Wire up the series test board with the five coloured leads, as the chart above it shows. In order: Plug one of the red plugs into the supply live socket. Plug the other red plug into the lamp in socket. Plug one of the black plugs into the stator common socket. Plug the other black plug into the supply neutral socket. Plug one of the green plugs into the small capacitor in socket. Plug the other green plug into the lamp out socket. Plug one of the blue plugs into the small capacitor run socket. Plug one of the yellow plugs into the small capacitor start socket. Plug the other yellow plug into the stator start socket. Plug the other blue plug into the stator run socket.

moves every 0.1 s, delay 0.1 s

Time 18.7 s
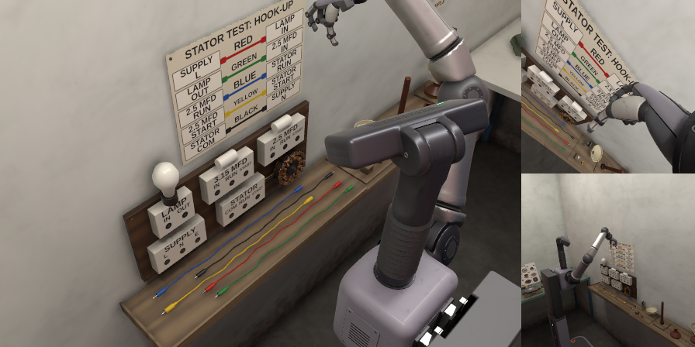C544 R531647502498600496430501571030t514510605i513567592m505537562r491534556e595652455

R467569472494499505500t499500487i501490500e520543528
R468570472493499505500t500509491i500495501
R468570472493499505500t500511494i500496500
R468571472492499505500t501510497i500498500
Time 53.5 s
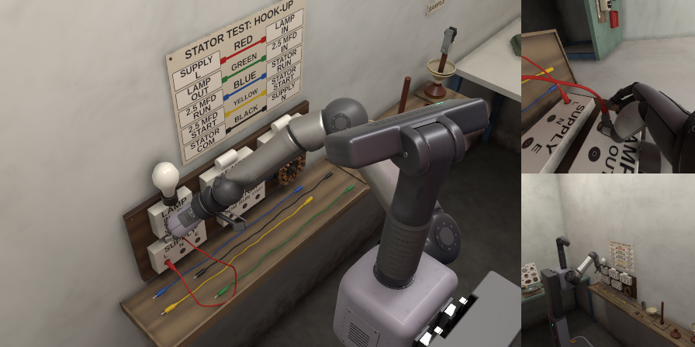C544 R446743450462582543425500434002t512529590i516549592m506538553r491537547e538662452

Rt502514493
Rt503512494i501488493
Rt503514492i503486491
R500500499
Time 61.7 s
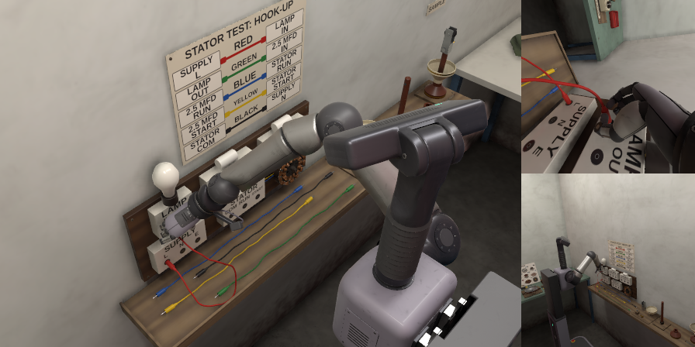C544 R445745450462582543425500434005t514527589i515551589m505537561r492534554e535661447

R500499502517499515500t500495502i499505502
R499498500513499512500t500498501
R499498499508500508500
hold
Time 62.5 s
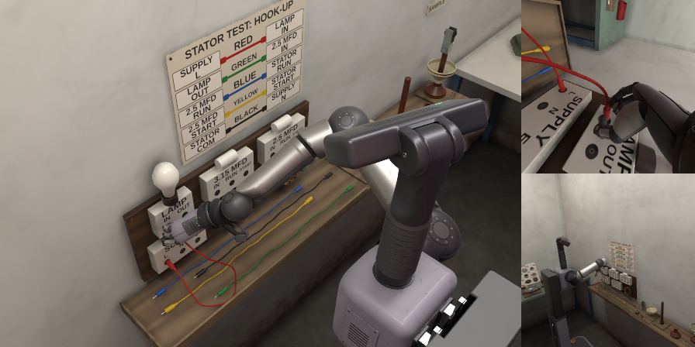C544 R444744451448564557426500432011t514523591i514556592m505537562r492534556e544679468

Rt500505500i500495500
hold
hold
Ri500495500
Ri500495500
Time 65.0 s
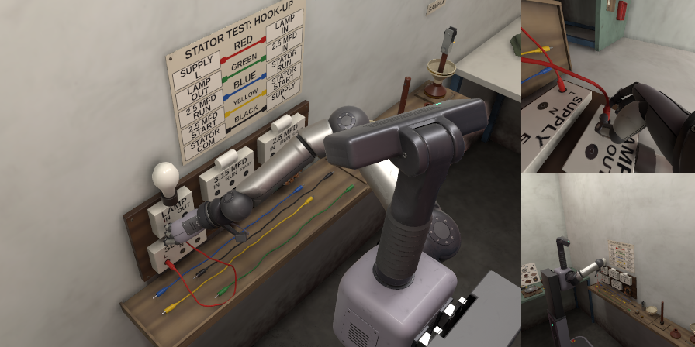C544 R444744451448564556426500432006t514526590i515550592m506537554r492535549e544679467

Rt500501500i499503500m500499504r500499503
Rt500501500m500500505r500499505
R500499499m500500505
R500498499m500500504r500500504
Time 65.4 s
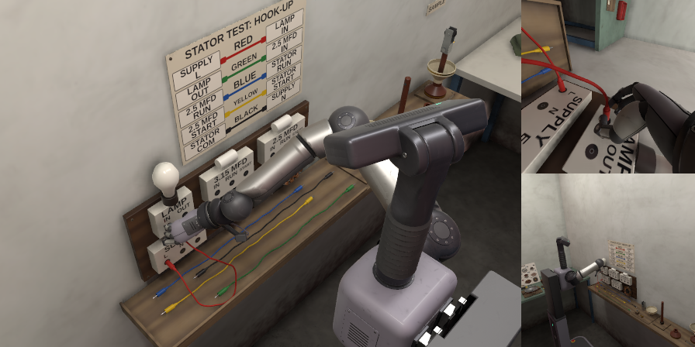C544 R444744451448564556426500432008t514525590i515554592m506536557r492534551e544679467

Rm500500503
hold
hold
Rt501504501i501495500m500500501
hold
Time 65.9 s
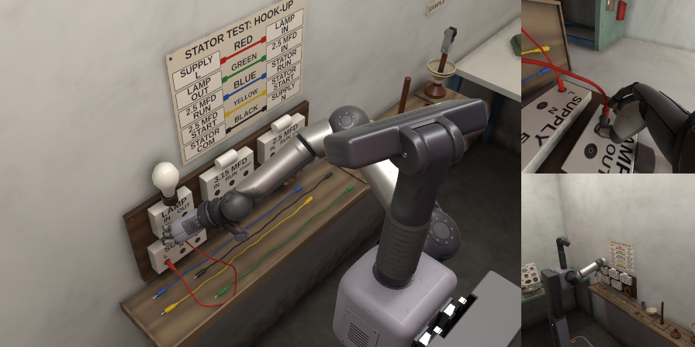C544 R444744451448564556426500432009t514525590i515554592m506537562r492534555e544679467

Rt500504500i500495500
Rt500498500i501495500
Rt500498499i500499499
Rt501503498i501495497m500500499r500500499
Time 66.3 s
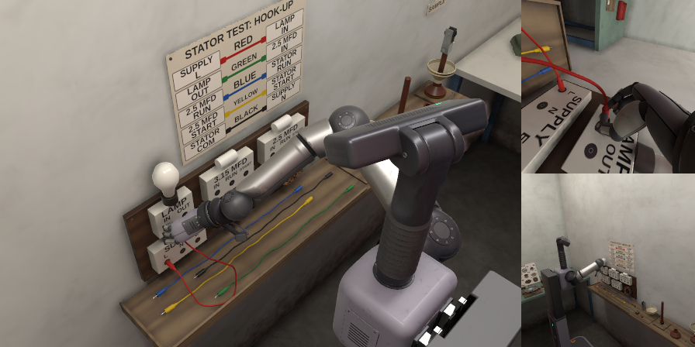C544 R444744451448564556426500432004t514526591i515549592m506537562r492534555e544679467

Rt501510495i501492495m500500497r500500497
Rt501512494i502489493
Rm500500497
Rt501512495i502488493m500500497r500500498
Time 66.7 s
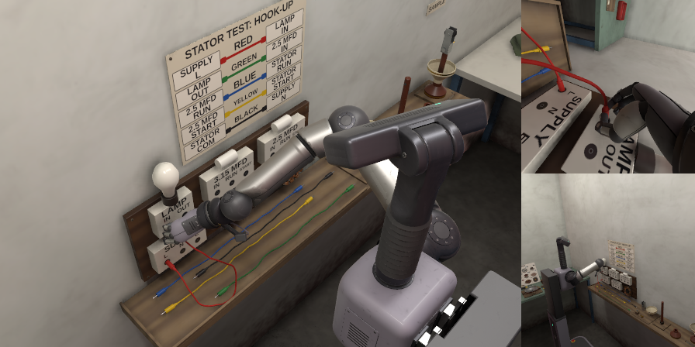C544 R444744451448564556426500432002t515527590i516548591m506537560r492534553e544679467

Ri500488493r500500498
Rt502510496i500489494m500500497r500500498
Rt502506498i500493496r500500498
Rt502505498i500494496m500500497r500500498
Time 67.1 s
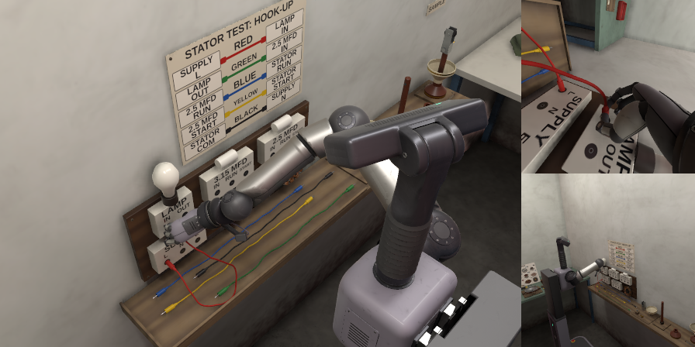C544 R444744451448564556426500432002t514528590i516548592m506537557r492534551e544679467

Rr500501498
Rm500500498r500501498
Rm500501498
R500499500t501509496i502490495m500501499r500501499
R499499501t501511495i502489493
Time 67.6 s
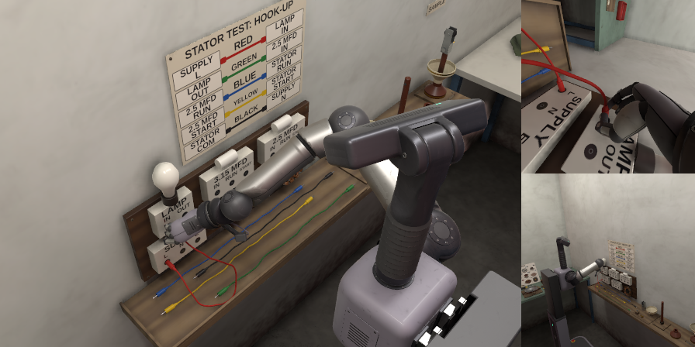C544 R444744451448564556426500432003t515527590i515548592m506537553r492535548e544679467

R499498503i503488493r500501499
R499498503t502513494i502487492
R498498503t502514493i501486491
Rt503516492i504484490
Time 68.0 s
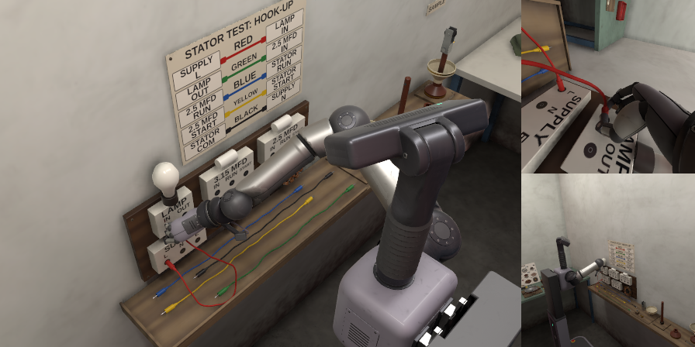C544 R444744451448565556427500432003t514527590i515548592m506538553r492536547e544678467

R499499503t502518490i504483488
Rt502520488i504481486
Rt503521487i505480485
hold
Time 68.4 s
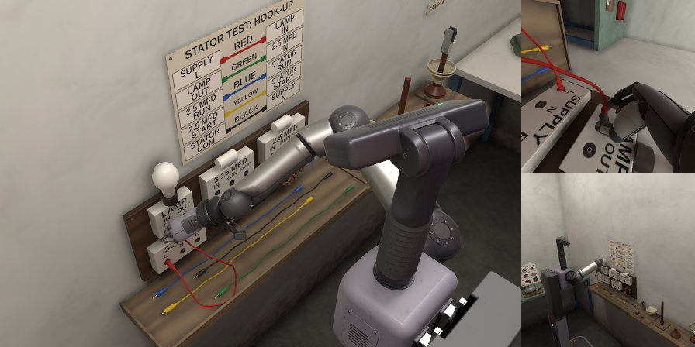C544 R444743452448565556427500432003t515528591i516548592m506538553r492536547e544678467

hold
R499499502t504528479i507475477
R499498503t504529476i507474474
R498498504t505530475i508473473
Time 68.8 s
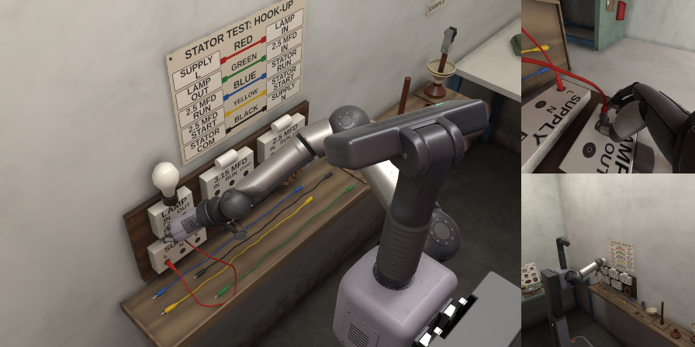C544 R444743452448565556427500432002t516528591i515548592m506538553r492536547e544678467

R496499506t504530475
R495500508
R495500510i508472472
R495500510t503528475
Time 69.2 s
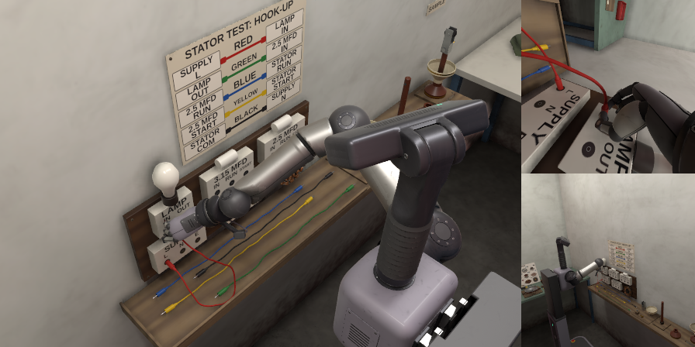C544 R444743452448565556427500432001t517529591i515549592m506538553r492536547e544678467

R495500510
hold
hold
hold
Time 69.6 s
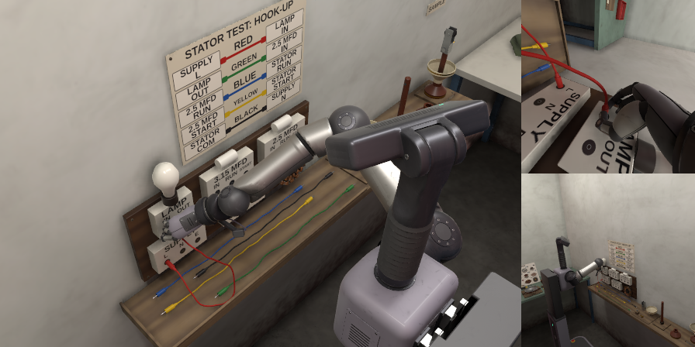C544 R443743453448565556427500432001t516530591i515550592m506538553r492536547e543678467

R499500502t501516490i504482489
R501499499t500499500i500499500
R502499498t500499500i500501500
Rt500497500i500503500
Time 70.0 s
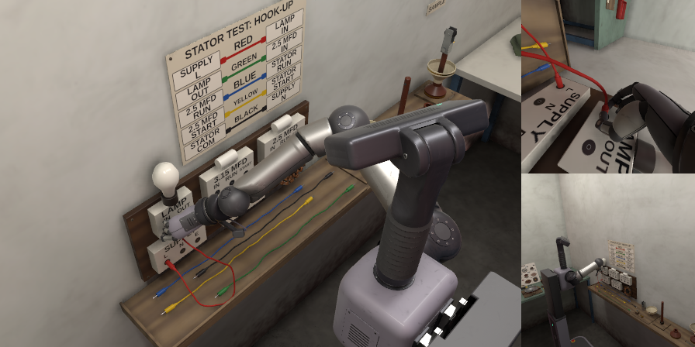C544 R443743453448565556426500432003t516529591i515550592m506538553r492536547e544678467

Rt500496500i499504500
Rt500492500i499508500m500499502r500499502
Rt499494500i499506500m500500505r500499504
Ri500503500m500500505r500499505
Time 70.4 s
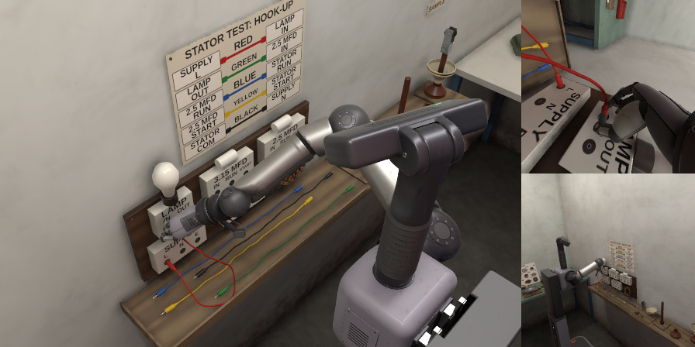C544 R443743453448564556426500432011t516523591i514556592m506537554r492535548e544677467

Rt498499500m500500505r500499505
Rm500500505r500499504
Rm500499504r500499503
Rr500500502
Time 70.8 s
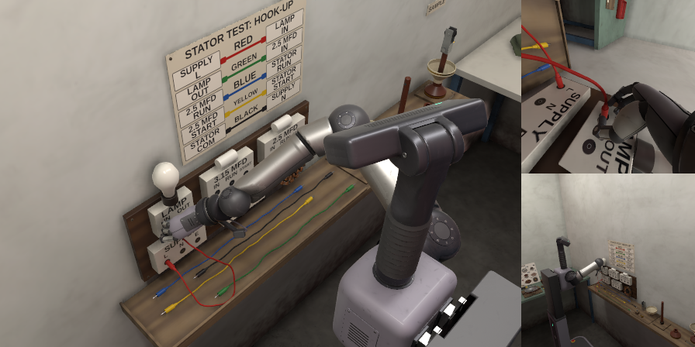C544 R443743453448564556426500432013t514521591i514557592m506537562r492534554e544677467

R500499498t500504499i500497499
R501497498t501514494i502487494m500500499r500500499
R504492495t501505498i501495498m499500500r500500501
R508486491t502514493i503487493m500500498r500500499
R518481484500501500500t500495502i499505503m500500501r500500501
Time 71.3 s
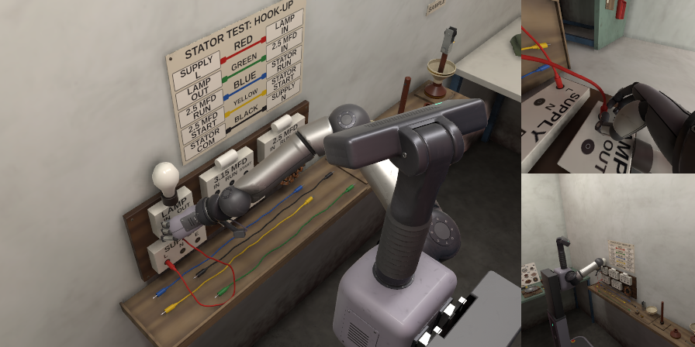C544 R444742452448564556426500432001t515529588i516550589m505536562r492534555e545676466

R531476478499503500500t499494503e522480501
R547474480499507500500
R561473490497513500500
R569480506497518500500e554483508
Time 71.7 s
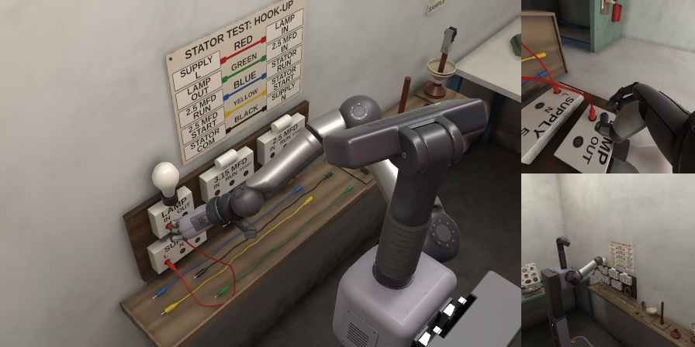C544 R453735447450565557424500435006t514526590i515554591m505536562r492534555e551670466

R570491522496522500500e558494512
R566506536496523500500e557508516
R559518547496522500500e554519517
R553527553496521499500e552526516
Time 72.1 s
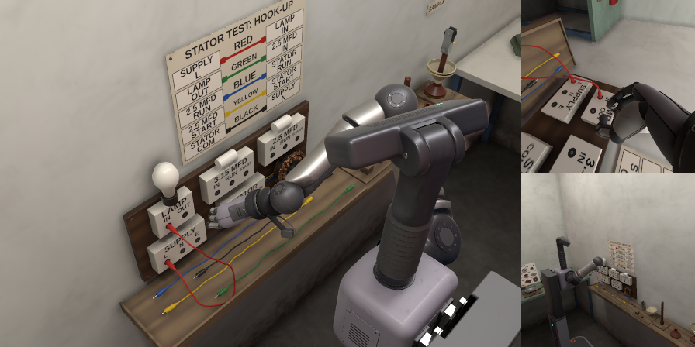C544 R476731452463567564412497453008t514525590i515555592m505536562r492534555e569667470

R550531555496520499500e551530513
R549532555497520499500e550532509
R549532555497520499500e549532504
R548532555497520499500e548534500
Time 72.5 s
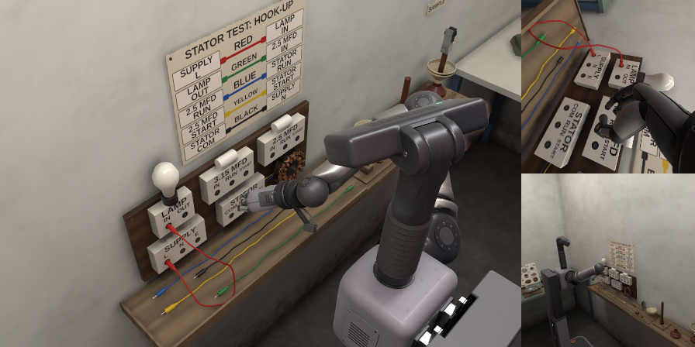C544 R496742473481571568402495478008t514525590i515555592m505536562r492534555e591680475

R548531555497520498500e545533496
R548532556497520498500e542533494
R548531556498520498500e537530492
R548532556498520498500e533529490
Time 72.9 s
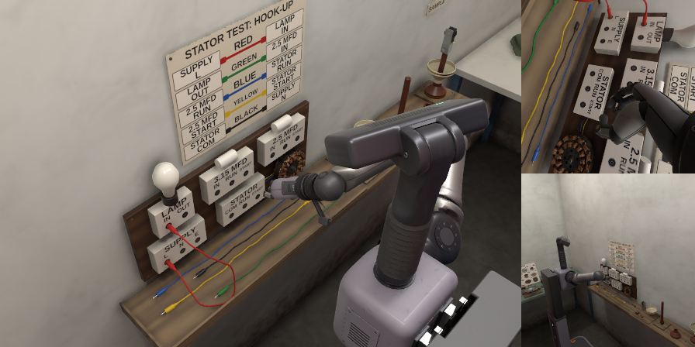C544 R511752490496573568400496499008t514525590i515555592m505536562r492534555e603688475

R548532556498520498500e527525490
R548532556498520498500e519520492
R548531556498520498500
R548531556498520498500
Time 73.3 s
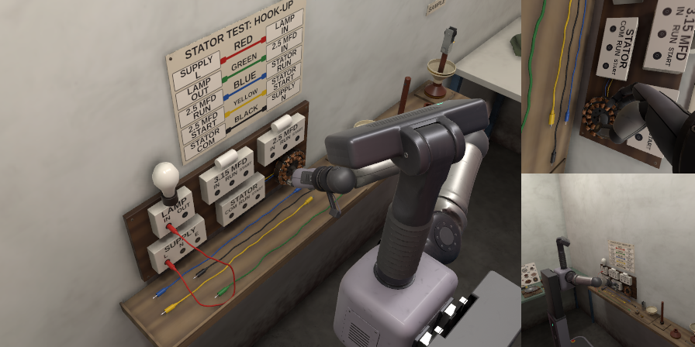C544 R530764512515575564403499525008t514525590i515555592m505536562r492534555e614698471

R548531556499520498500
R547531556499519497500
R545532555499519497500
R537532549499518497500
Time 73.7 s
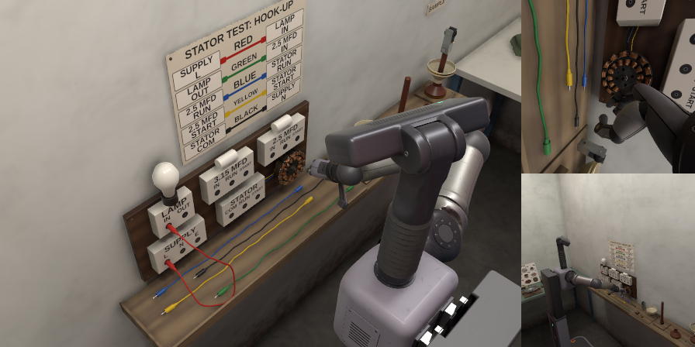C544 R545774529529576558410501544008t514525590i515555592m505536562r492534555e613699472

R523532538499516497500e466504516
R510528525499513498500e465506515
R501521514500509499500e474507510
R499512506
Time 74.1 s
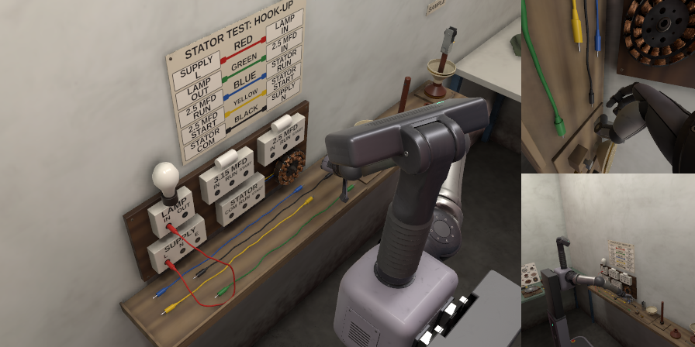C544 R556786544543576549421505562008t514525590i515555592m505536562r492534555e600700478

R499505502
hold
R499499499500500500500
hold
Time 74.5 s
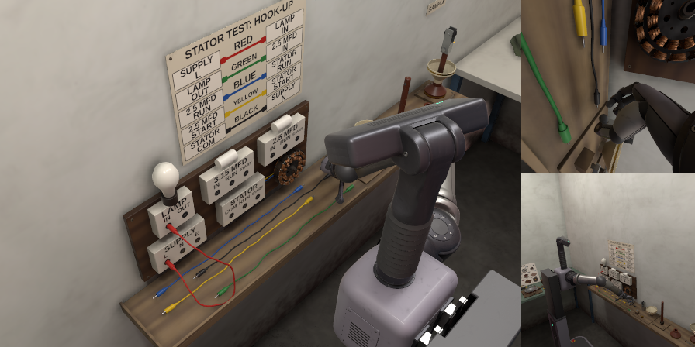C544 R556788545545575548423505564008t514525590i515555592m505536562r492534555e598701478

hold
hold
hold
R499501501500501500500
R497502503500502500500
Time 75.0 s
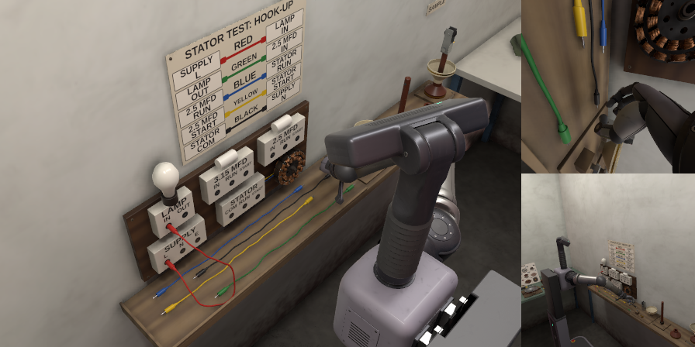C544 R556788545545575548423505564008t514525590i515555592m505536562r492534555e598701478

R493505507500503500500
R490508510500505500500
R488513512500505500500
R488516512500506500500
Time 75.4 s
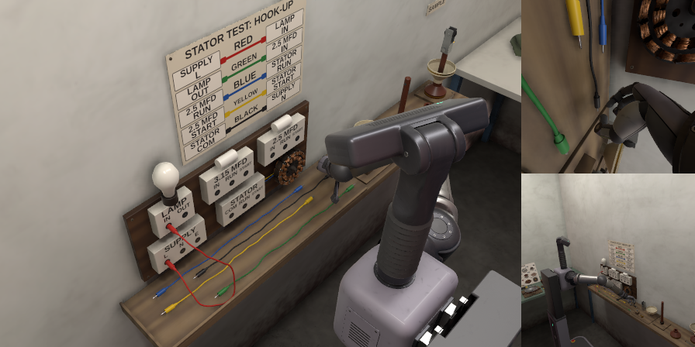C544 R554790548547575546426505567008t514525590i515555592m505536562r492534555e593701479

R490516508
R494513504
R498510501
R500506500
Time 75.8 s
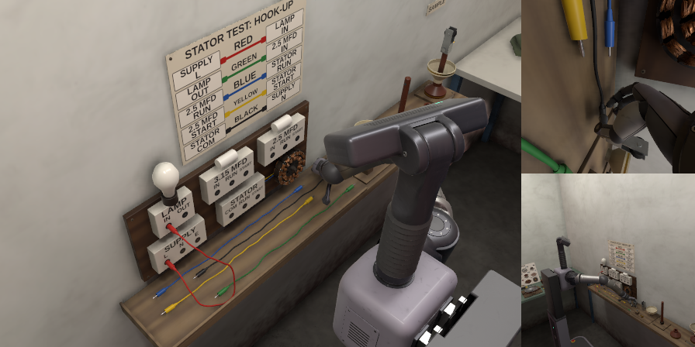C544 R551796551549576544429505570008t514525590i515555592m505536562r492534555e584706481

R500503499
hold
hold
Rt500504500i500496500
Ri501495500
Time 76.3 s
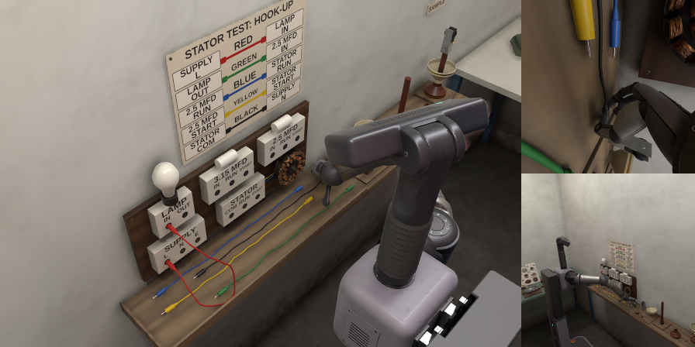C544 R551797551549575544429505570008t514525590i515554591m505536562r492534555e583706481

R500500499
Ri501495500
Rt500499500i500497500
Rt501501498i501496498m500500499r500500499
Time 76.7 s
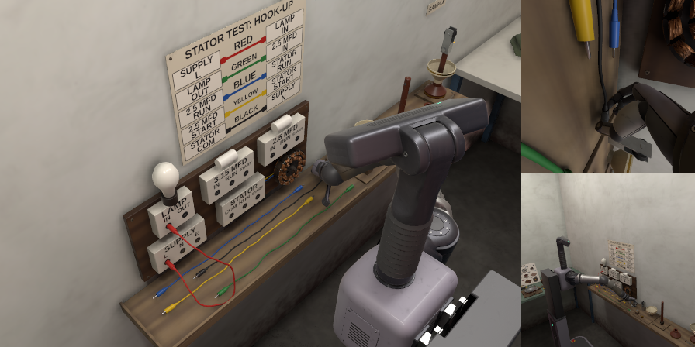C544 R550797551549576544429505570003t514528590i515550592m505536562r492534555e583706481

Rt501507496i501493496m500500497r500500497
Rt502511494i502490494
Rm500500497
R500500499t501512494i502489494m500500497r500500498
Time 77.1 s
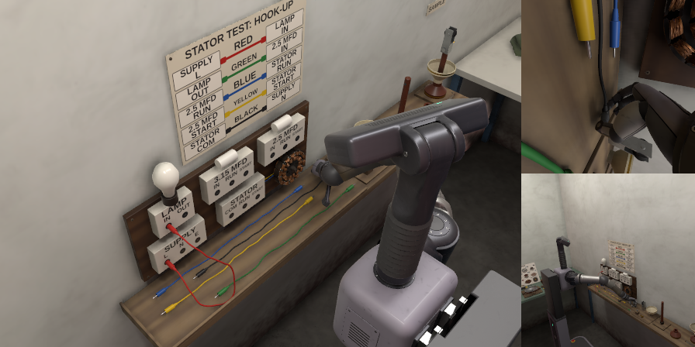C544 R551797551549576544429505570002t514528590i515549591m506536560r492534553e583706481

Rr500500498
Rm500500497r500500498
Rt502512495i500489494r500500498
hold
